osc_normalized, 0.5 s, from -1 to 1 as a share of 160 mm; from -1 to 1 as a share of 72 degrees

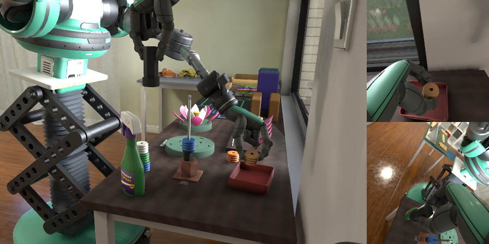R 522 -323 339, -1 -1 -100, -100 5 1, 10, tips 15 29 124, 15 63 125, 6 45 63, -10 43 56, -22 42 51. L 684 -94 81, 20 -47 -86, -92 -40 1, 30, tips 15 -22 124, 24 -66 126, 6 -67 125, -10 -42 56, -22 -41 51. Base. Camera 800 -821 370, -38 88 -28, 92 40 2

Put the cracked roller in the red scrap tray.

[0.000, 0.000, 0.000, 0.000, 0.000, 0.000, 1.00, 0.000, 0.000, 0.000, 0.000, 0.000, 0.000, 0.000, 0.000, 0.000, 0.000, 0.000, 0.000, 0.000, 0.000, 0.000, 0.004, -0.015, -0.230, 0.000, 0.000, 0.000, 0.68, 0.000, 0.000, 0.000, 0.000, 0.000, 0.000, 0.000, 0.000, 0.000, 0.000, 0.000, 0.000, 0.000, 0.000, 0.000, 0.000, 0.000, 0.000]
